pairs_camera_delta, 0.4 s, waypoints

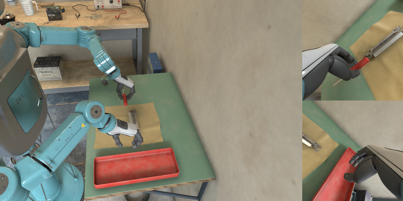R -88 160 811, -3 75 66, 99 -7 13, 33, tips 15 23 124, 21 71 125, 4 71 125. L -130 -16 1097, -15 75 64, -96 3 -27, 14, tips 15 -32 124, 22 -60 125, 4 -61 125. Base. Camera 788, 3 -74 -67

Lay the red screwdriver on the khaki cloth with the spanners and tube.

R: position x=+0 y=+0 z=+0 rotation rx=+0.1 ry=+0.0 rz=+0.0 grip=-1 thumb thumb_x=+0 thumb_y=+0 thumb_z=+1 index index_x=+0 index_y=+0 index_z=+0 middle middle_x=+0 middle_y=+0 middle_z=+0 | L: position x=+44 y=+65 z=-74 rotation rx=-0.3 ry=+0.1 rz=+0.2 grip=-13 thumb thumb_x=+1 thumb_y=-11 thumb_z=-3 index index_x=-1 index_y=+8 index_z=-2 middle middle_x=+0 middle_y=+3 middle_z=-2 | base forward=+0 left=+0 turn_left=+0.0
